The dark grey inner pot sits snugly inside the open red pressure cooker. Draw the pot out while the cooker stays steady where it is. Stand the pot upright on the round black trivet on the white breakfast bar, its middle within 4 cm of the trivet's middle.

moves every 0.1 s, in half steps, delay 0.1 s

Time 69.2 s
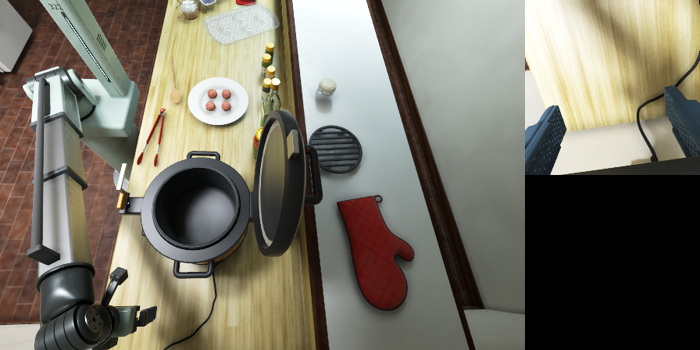C567 R435675225500600500600500502094e422626244

hold
R503486505499498499500
R508464518496496496494
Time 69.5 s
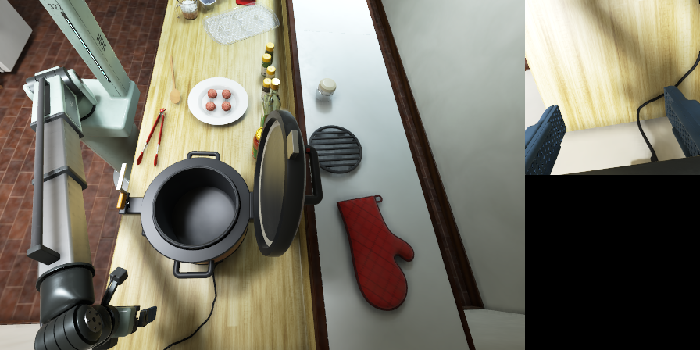C567 R435674225500600500600500503094e422625245

R515440535493492493500
R519426547491488492491
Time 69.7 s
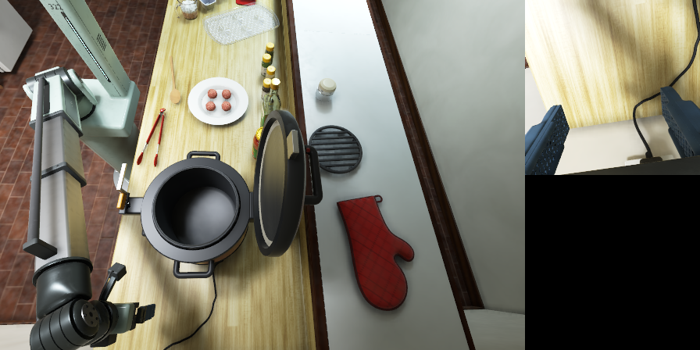C567 R436670227502600498600498504088e422623247

R524420560490482491500
R526422567488476489489
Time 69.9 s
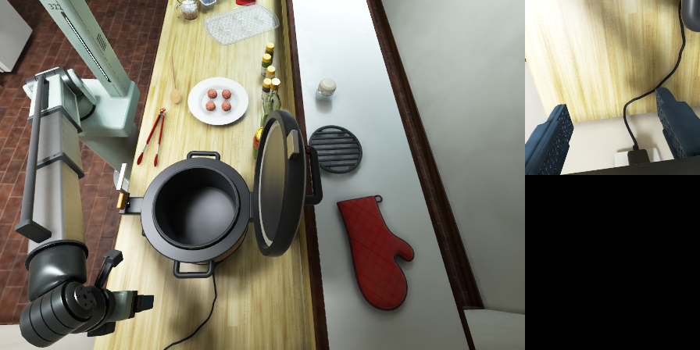C567 R438662232505600495599495509079e422616253

R528426576487470488500
R530438578487466488488
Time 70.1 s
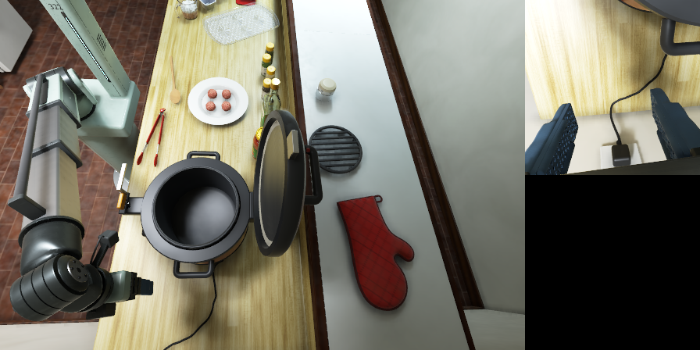C567 R442652242511599490597491522069e422606266

R528450576488464489500
R528460574488466492489
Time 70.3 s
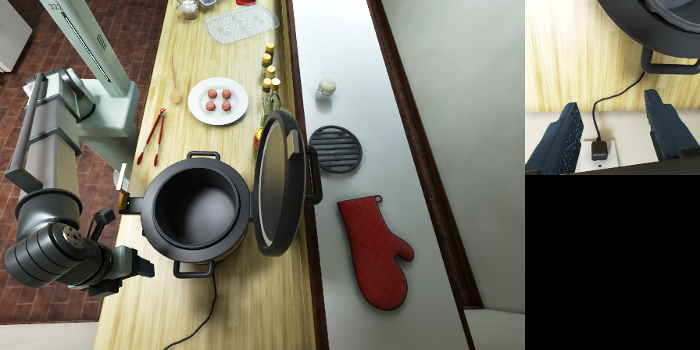C567 R444647248515598488594489532058e422604271

R525466571488466492500
R526472572488464489491
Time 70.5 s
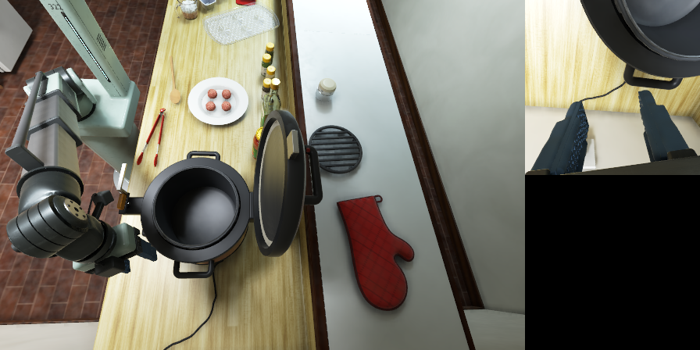C567 R447643258521597485588488547049e422599283

R525476571488466489500
R525480574488466492493
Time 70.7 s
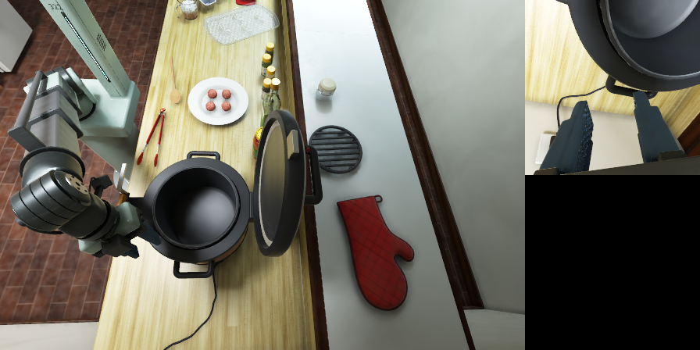C567 R450640265527595484581487558041e421598291

R527486575488464492500
R524488575488464492496
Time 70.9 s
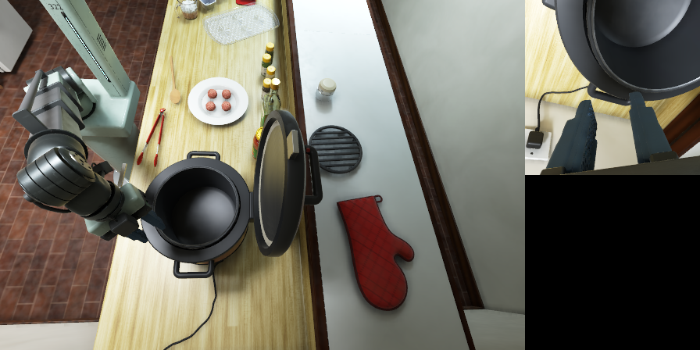C567 R452639271530594483575488566034e421598294

R525492577488464492500
R525496579487464494500
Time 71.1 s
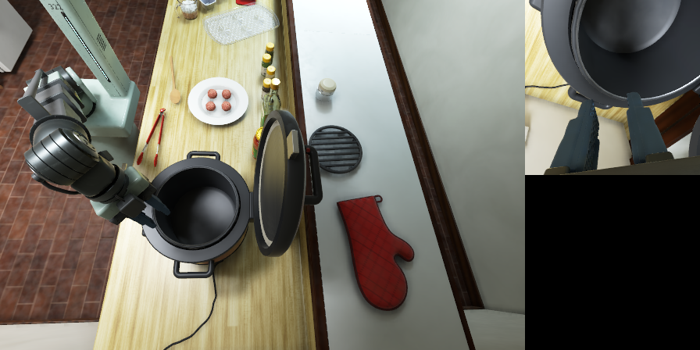C567 R455637281536592484562490578030e420598305

R524500578487466494500
R526504582487466494500
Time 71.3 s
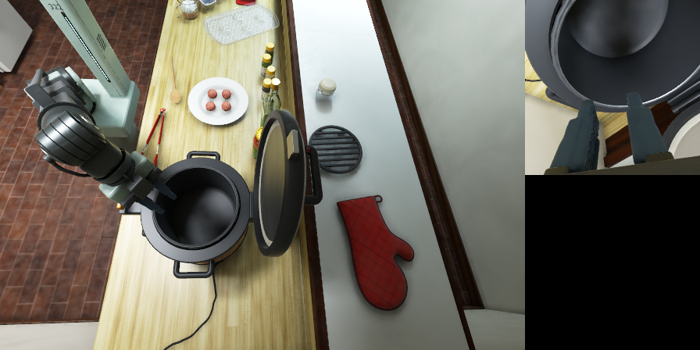C567 R458637289540590484552493585030e420599313

R527510586488464492500
R528516592490464493500
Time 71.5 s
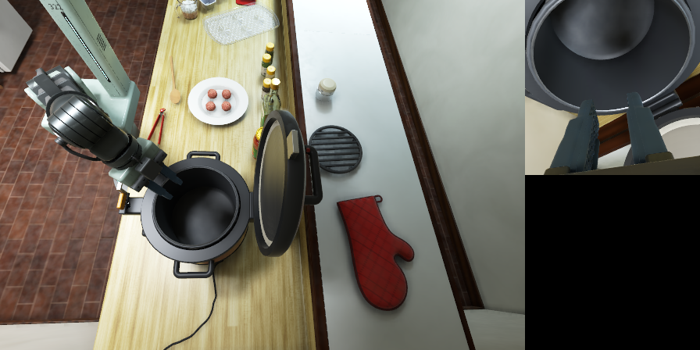C567 R461638298544589485540495591030e420601320

R525522592491468495500
R523526591493470496500
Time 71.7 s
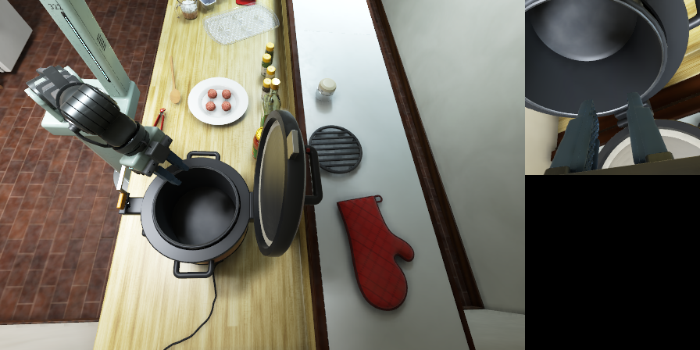C567 R463640305547587487532497595030e420603324

R518528576496478499500
R514526559497486500500
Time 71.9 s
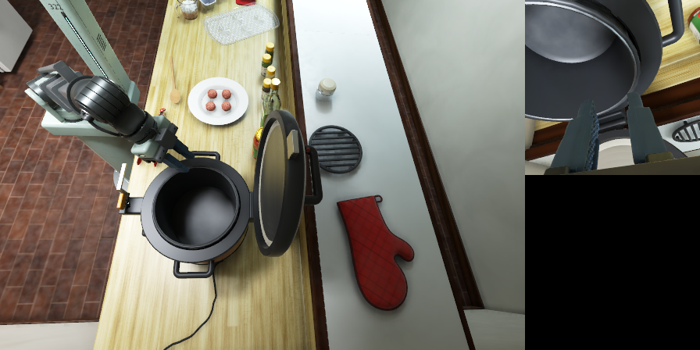C567 R465643316549587490521500598030e421607335

R508518536500492500500
hold
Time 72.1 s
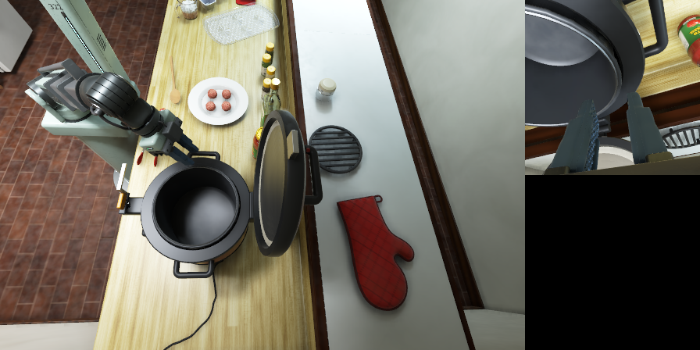C567 R466645320549587490518501598030e421609337

R500500503
hold
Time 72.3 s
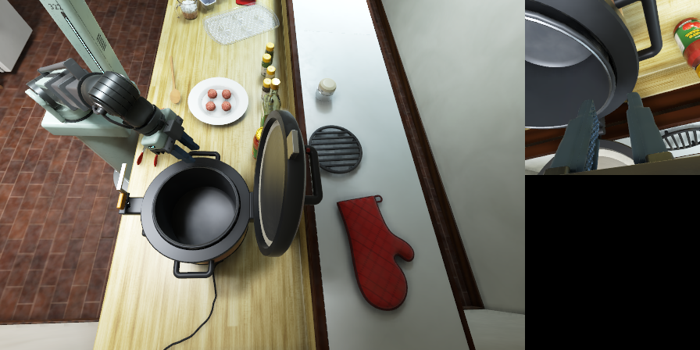C567 R466645321549587491517500598030e421609338

R500500500
R505510497
R514526496
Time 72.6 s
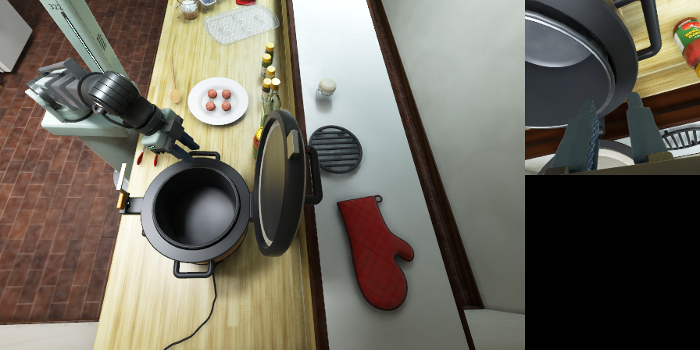C567 R466646321549587491517500598030e421610338

R521542495
R527552494
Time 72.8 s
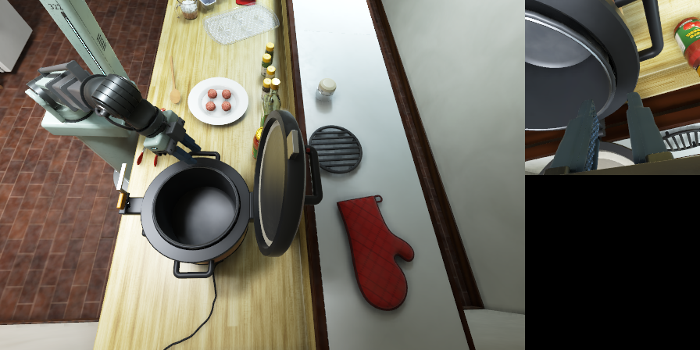C567 R467648320549587491517500598030e422611338

R528554493
R529550494
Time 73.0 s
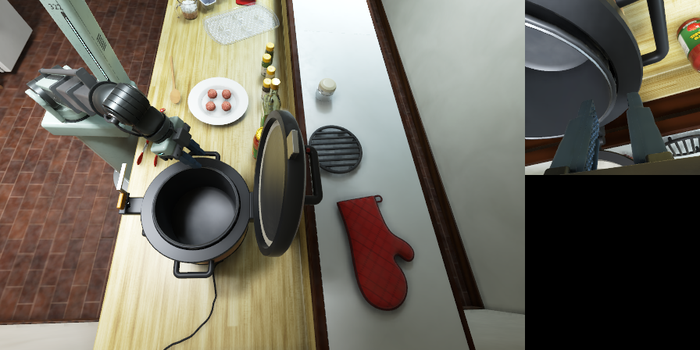C567 R471654320549587491517500598030e426619337

R522540496
R515530498
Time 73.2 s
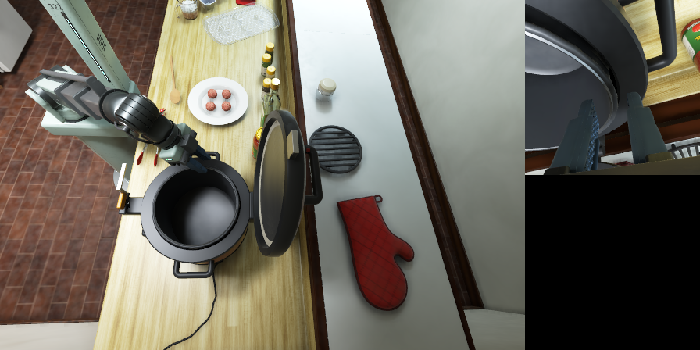C567 R474659319549587491517500598030e428622336

R510518498
hold
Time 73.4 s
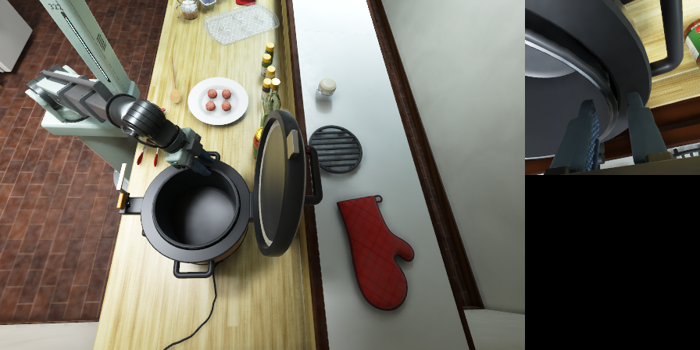C567 R475662319549587491517500598030e429624336

hold
R500500500500500500471
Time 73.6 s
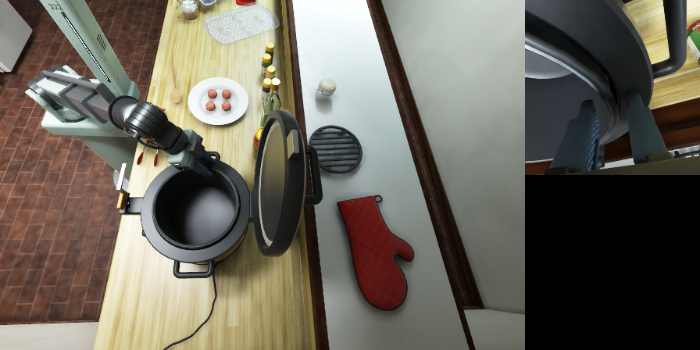C567 R476663319549587491517500598030e429624336

hold
hold
hold
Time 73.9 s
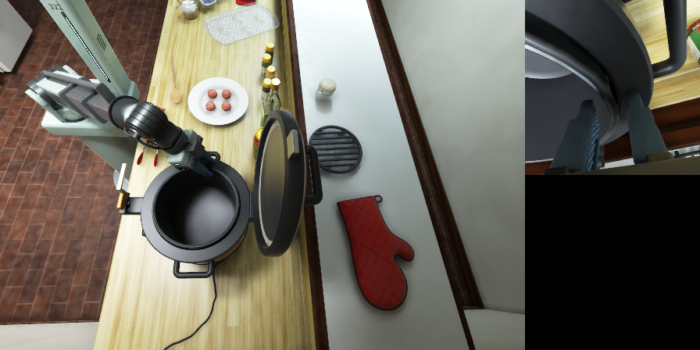C567 R476663319549587491517500598029e429625336

hold
hold
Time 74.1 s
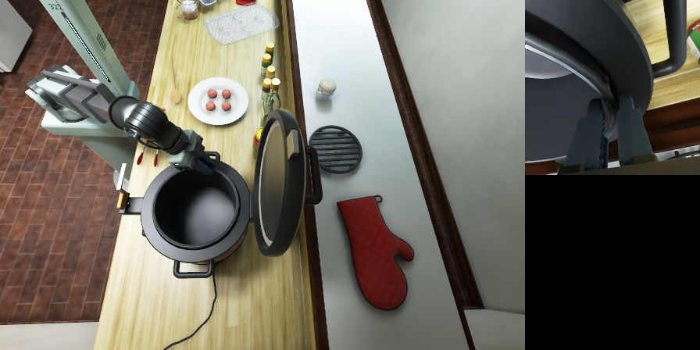C567 R476663319549587491517500598011e429625336

hold
hold
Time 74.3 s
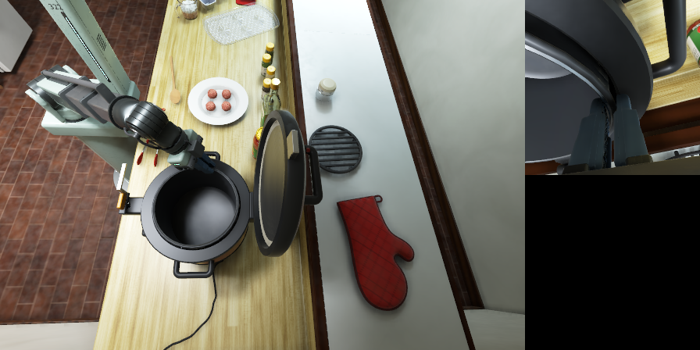C567 R476663319549587491517500598011e429625336

R499494499
R499488499
R500480500
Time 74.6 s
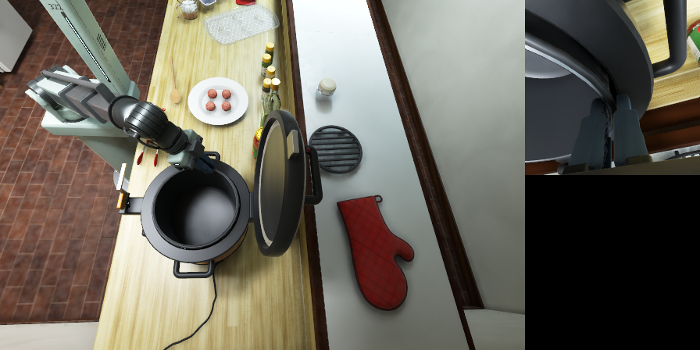C567 R475662318549587491517500598010e429624336

R500476500501500499500
R500468500503500500500
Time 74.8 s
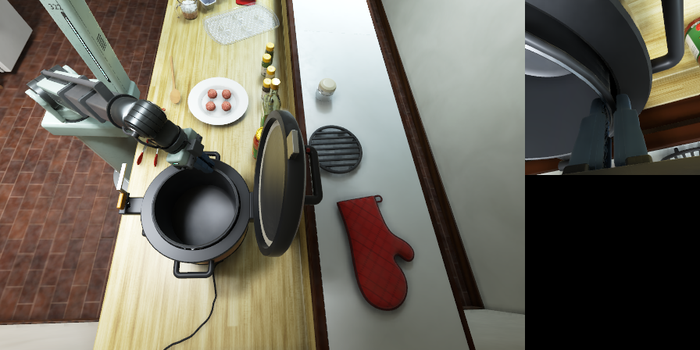C567 R476660318549587492518499598010e429622336

R499458499
R500446500501498499500
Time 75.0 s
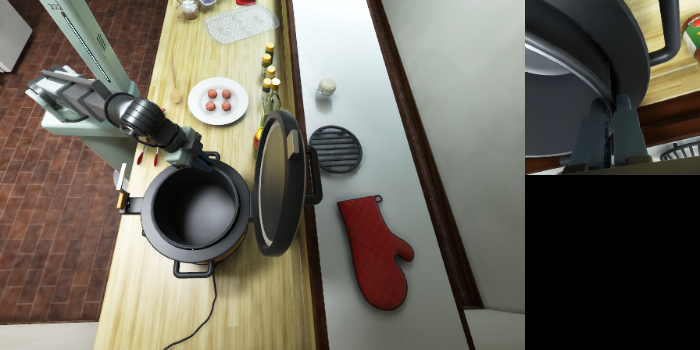C567 R475656318549587493518498598010e429618335

R499436499503498497500
R499428499
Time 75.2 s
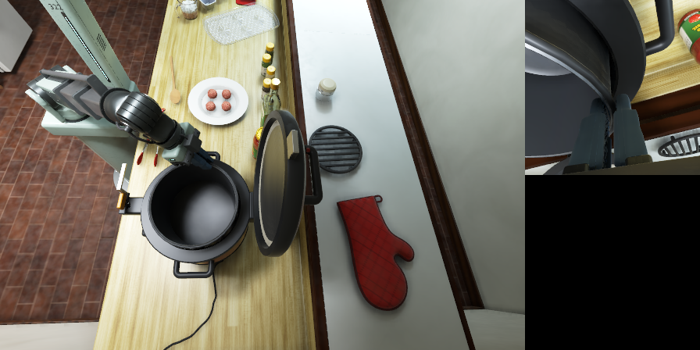C567 R475650318550587494517497598010e429613334

R500426497503500500500
R500426494504500498500
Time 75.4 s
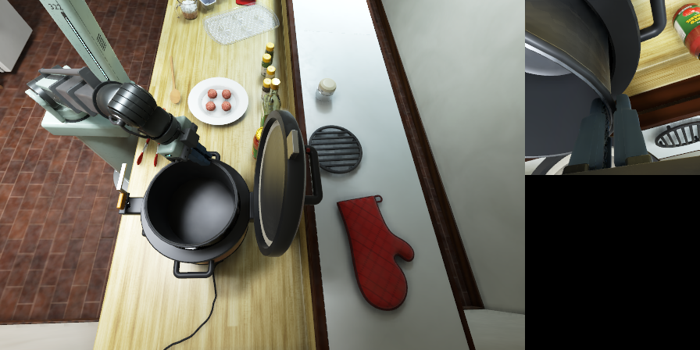C567 R475643317549587495518496598010e430607333

R500428492508500497500
R495436488511500497500
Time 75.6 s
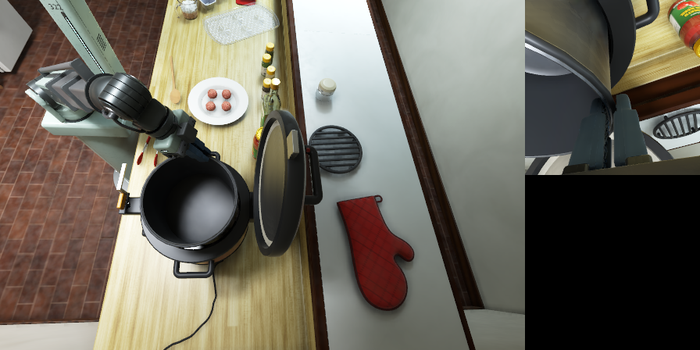C567 R475636316550587497518493598010e430600330

R496444483514498496500
R495454482514500496500
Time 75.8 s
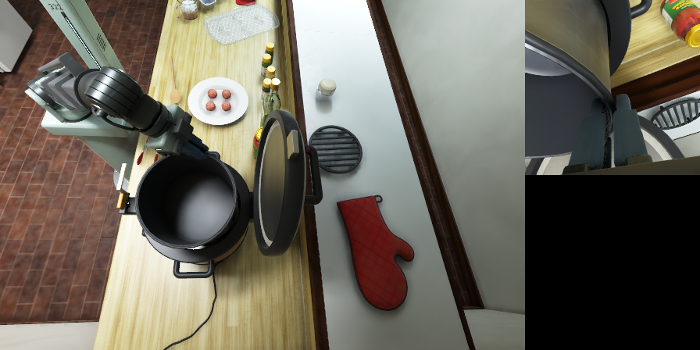C567 R475631315551586502517488598010e429595326

R496462480515500495500
R495470479514500496500
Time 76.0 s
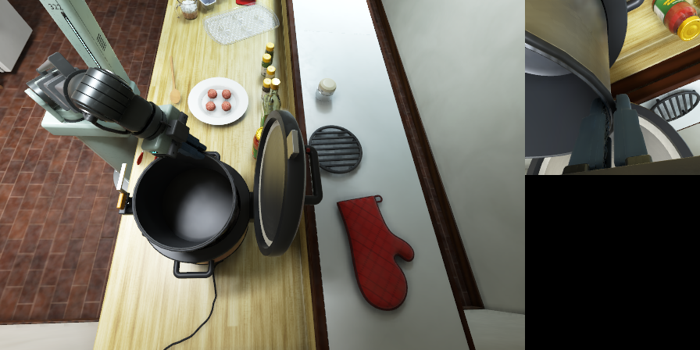C567 R474628313552586505517483597010e429593324

R496476475515500498500
R494478473517500496500
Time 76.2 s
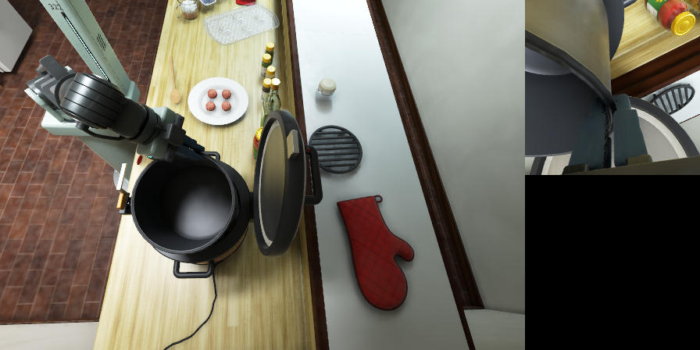C567 R474625311553584510517478596011e428591319

R496482472517500496500
R493488469514500496500
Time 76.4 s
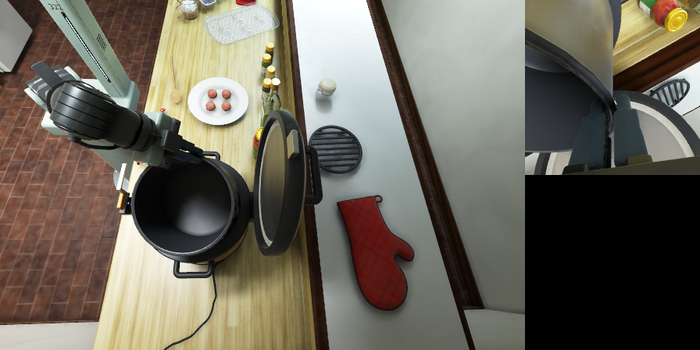C567 R473623307554583517517470594011e427590311

R496494469513500498500
R494502473507500498500
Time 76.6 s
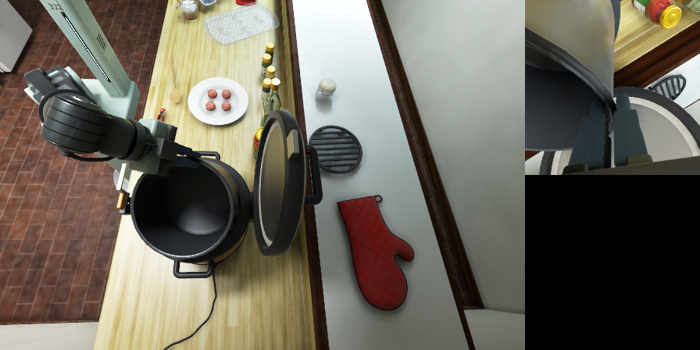C567 R473623305554581520516466593011e427590309

R496512483503500500514
R498512493
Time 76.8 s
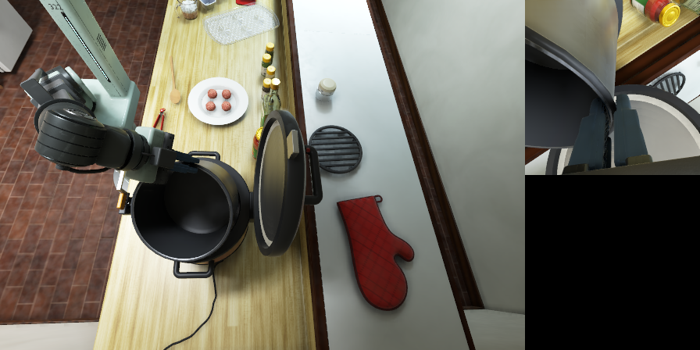C567 R473624302555581523516463592011e426591304

hold
R499498499
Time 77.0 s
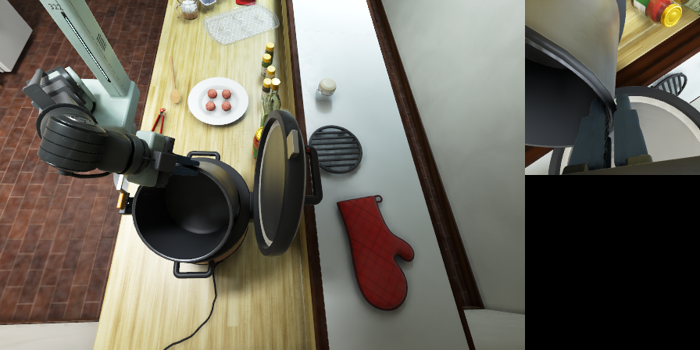C567 R473625302555581523516463592011e426592303

hold
hold
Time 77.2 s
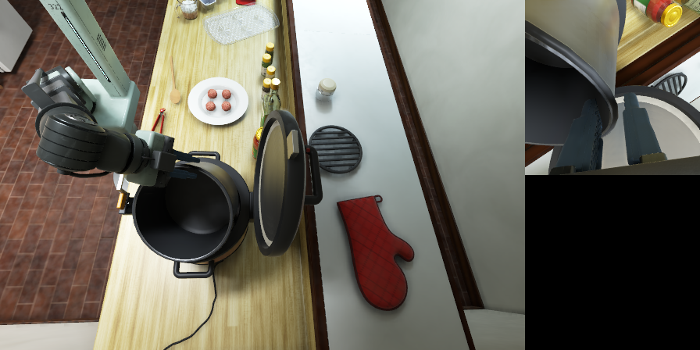C567 R472624302555581522516464592025e426592303

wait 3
R507516504
R516532509
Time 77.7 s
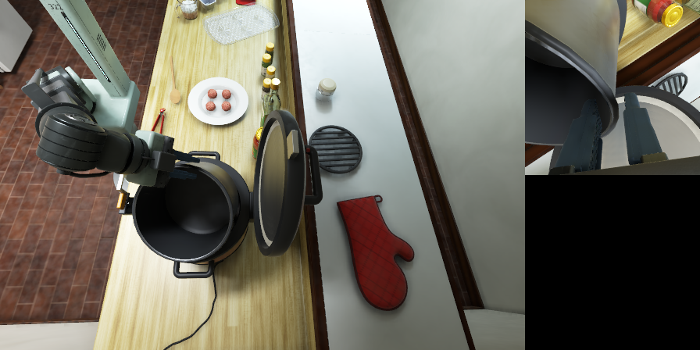C567 R472625302555581522516464592025e427593304

R519540512
R518538513
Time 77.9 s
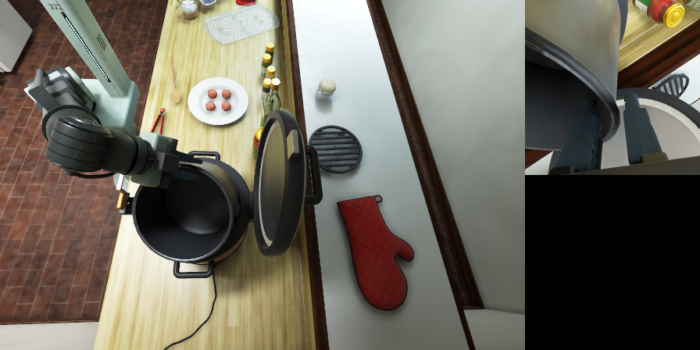C567 R474628303555581522516464592025e428596305

R515532511
R510520507
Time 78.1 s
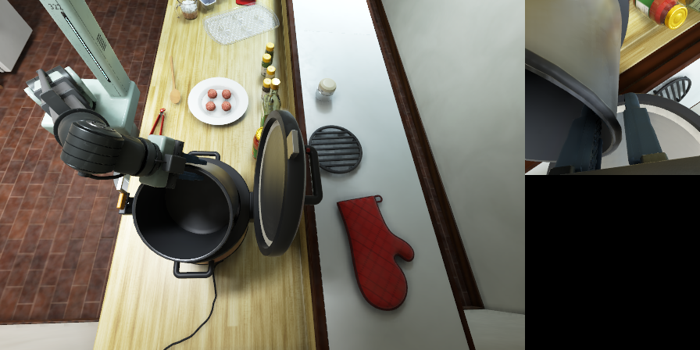C567 R476632304555581522516464592025e430600306

R503510503
hold
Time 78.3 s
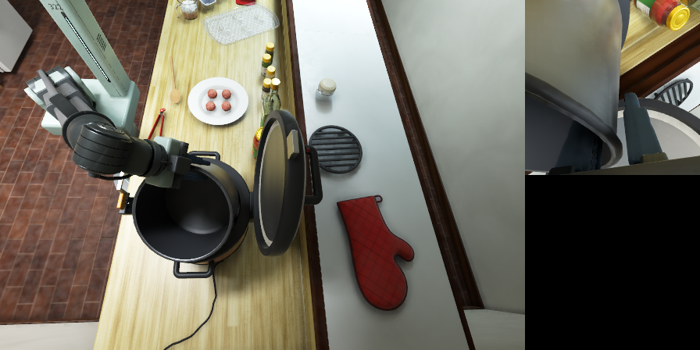C567 R477634305555581522516464592025e430600306

R499500499500500500476
hold
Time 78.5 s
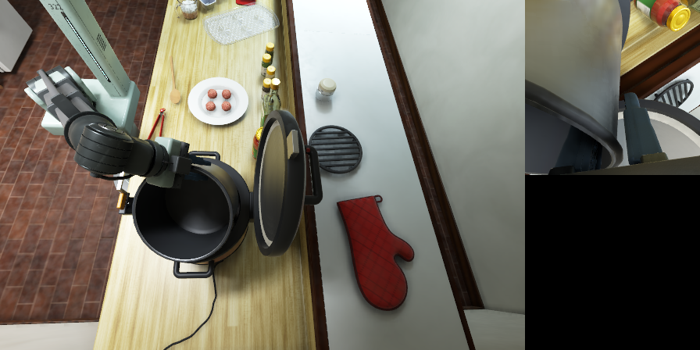C567 R477634305555581522516464592025e430601306

hold
hold
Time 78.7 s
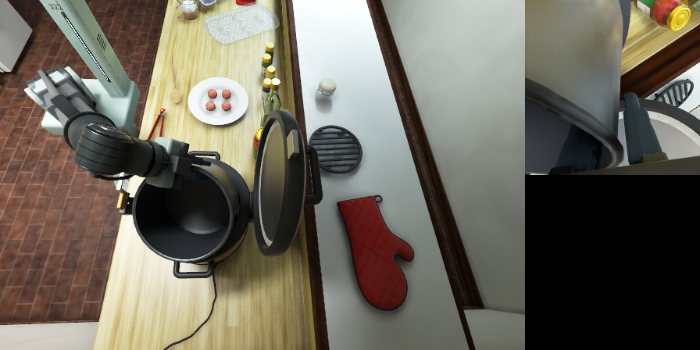C567 R477634304555581522516464592025e430601306

hold
hold
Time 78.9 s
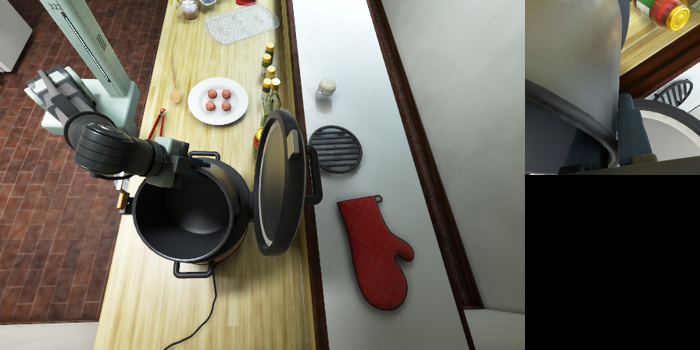C567 R477634305555581522516464592014e430601306

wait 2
R500496503497500500500
R502490510492500500500
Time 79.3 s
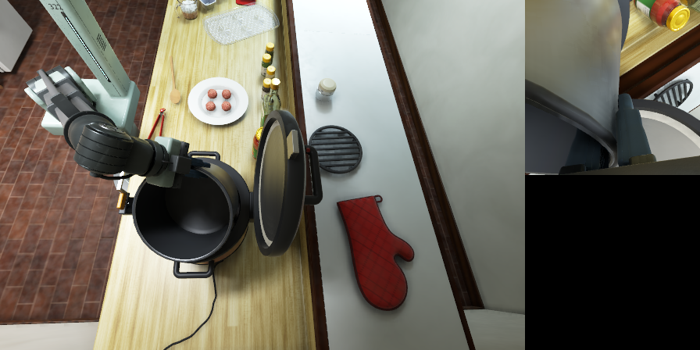C567 R477634305555581522516464592014e430601307

R502480518485500502500
R504472522480500504500
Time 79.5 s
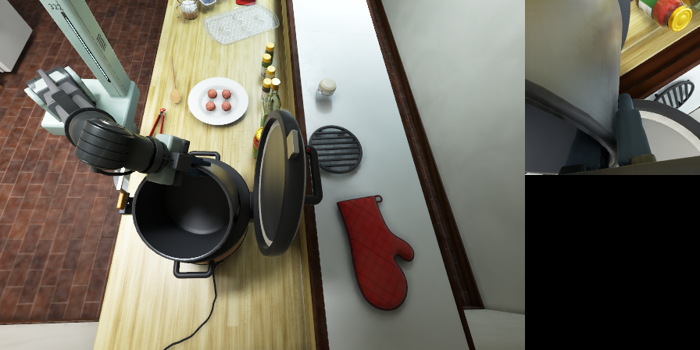C567 R477634306554582519516467593014e430600308

R503464527476500506500
R504464528473500506500
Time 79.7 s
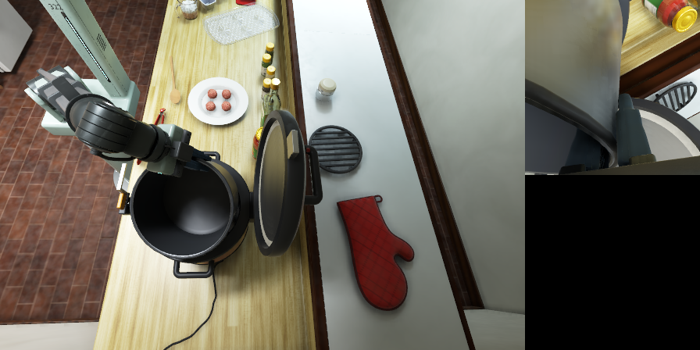C567 R478630309552584511517476596014e432595316

R504466528470500503500
R504478525472500504500
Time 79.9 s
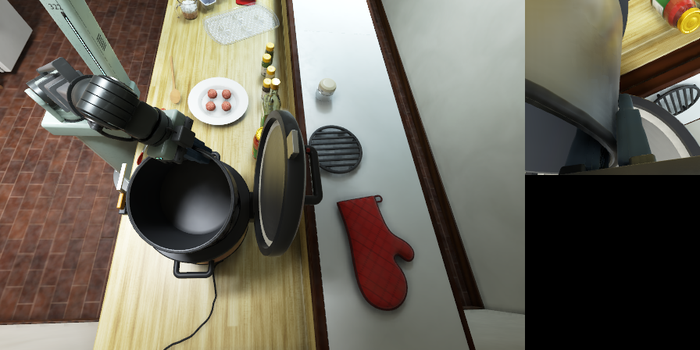C567 R478627312551586502517487598014e433591323

R504480528472500504500
R504480528471500506500
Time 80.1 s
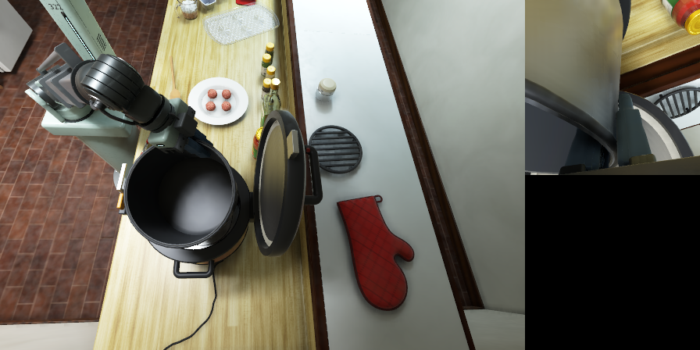C567 R479625315550587494518497598014e434590330

R503476530471498506500
R503472535471498506500
